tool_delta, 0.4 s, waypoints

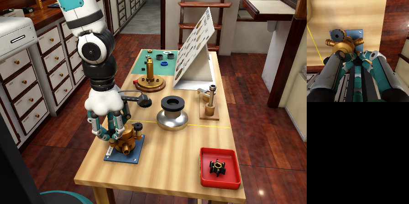R -129 427 490, 0 100 0, -91 0 -42, 22, tips 0 -20 147, 19 -6 146, 11 15 147, -11 15 147, -19 -6 147. Base. Camera 529, -1 56 83, 100 2 0

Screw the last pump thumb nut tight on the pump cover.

R500500500500500441504t500497500i503500500m502502500r499501500l497499500 B500500500
